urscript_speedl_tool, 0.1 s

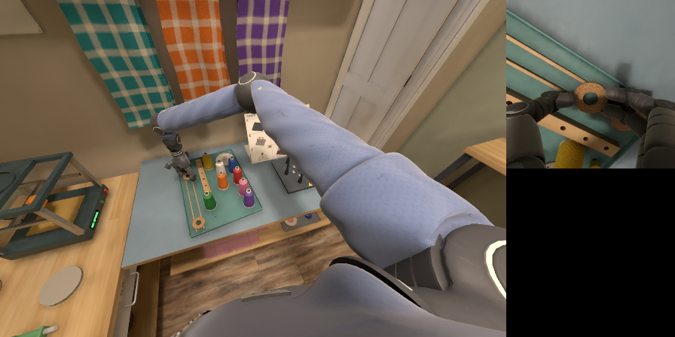R -378 746 634, 0 100 0, -79 0 61, 44, tips 0 -35 160, 15 32 160, -15 32 160. Base. Camera 762, 0 73 68, 100 0 0

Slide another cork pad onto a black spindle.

speedl(in_tool([-0.006, -0.003, -0.174, 0.00, 0.00, 0.00]), a=5)
rq_move(205)
set_thumb([0.000, 0.000, 0.000])
set_index([0.000, 0.000, 0.000])
set_middle([0.000, 0.000, 0.000])
set_base([0.000, 0.000, 0.00])
